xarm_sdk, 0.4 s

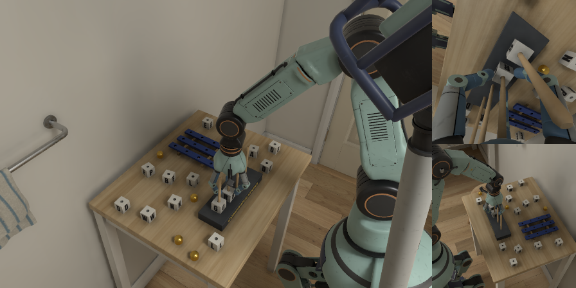R 351 45 78, 0 -1 -100, 99 -12 0, 42, tips 0 -28 146, 26 13 147, -26 14 147. Base. Camera 101 727 880, 30 -69 -66, -91 -42 3
arm.set_servo_cartesian([351.4, 45.3, 78.3, -179.9, 0.4, 83.1])
arm.set_gripper_position(249)
arm.move_thumb(0.0, -28.3, 146.4)
arm.move_index(25.7, 13.4, 147.3)
arm.move_middle(-25.6, 13.8, 146.8)
base.move(0.0, 0.0, 0.0)

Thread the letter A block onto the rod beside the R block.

arm.set_servo_cartesian([351.6, 45.2, 117.2, -179.9, 0.4, 83.1])
arm.set_gripper_position(299)
arm.move_thumb(0.0, -32.6, 146.4)
arm.move_index(28.7, 16.6, 146.3)
arm.move_middle(-28.6, 16.8, 146.8)
